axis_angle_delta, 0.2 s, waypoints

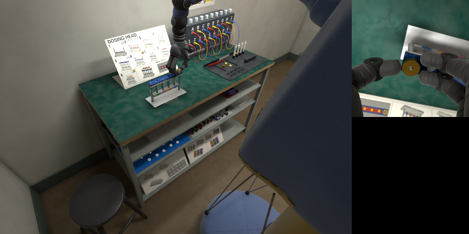R 714 -96 939, 0 0 -100, -11 99 0, 26, tips 0 -25 158, 15 23 159, -15 24 160. Base. Camera 25 554 1474, 54 -49 -68, -67 -74 -1

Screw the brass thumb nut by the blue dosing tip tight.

position: 0.1 0.0 0.0; rotation: 0.00 0.00 1.00 22.8; gripper: 2.6; thumb: 0.0 0.0 0.0; index: 0.0 -0.1 0.0; middle: 0.0 0.0 0.0
base: 0.0 0.0 0.0
